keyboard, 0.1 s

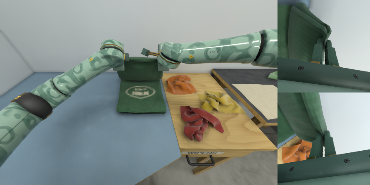R 109 240 516, 0 47 88, -1 -88 47, 6. L -88 238 515, -1 48 88, 0 -88 48, 7. Base. Head 0 43. Camera 1293, 0 68 73, 100 0 0

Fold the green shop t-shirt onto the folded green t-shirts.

R> f5 s5 x1 L> f5 s5 x3
